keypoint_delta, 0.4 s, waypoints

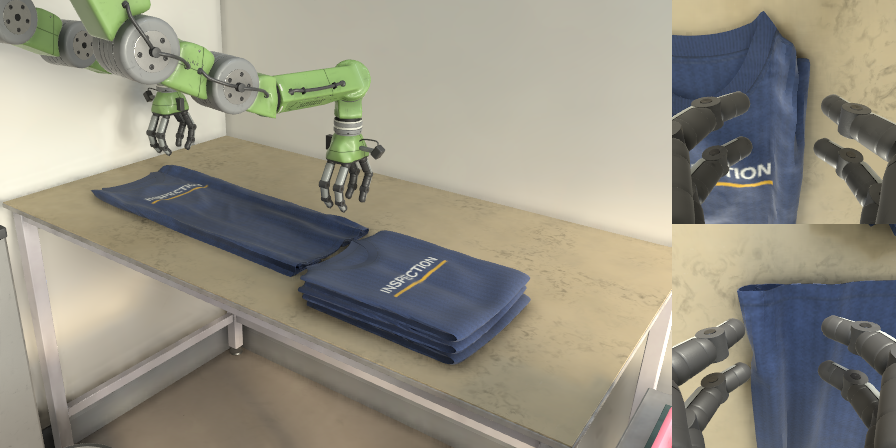R 31 545 1399, 0 100 0, -60 0 -80, 52, tips 18 -34 146, 18 34 146, -18 34 146, -18 -34 146. L -419 544 1762, 1 100 1, 59 -1 80, 49, tips 18 33 146, 18 -32 146, -18 -32 146, -18 31 146. Base. Camera 631, 1 40 92, 100 -2 0

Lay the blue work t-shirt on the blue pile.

R499491500501500505496500497t500498501i500502501m500503501r500498501 L503491499502501506493499494t500502500i500496500m500496500r500504500 B500500500
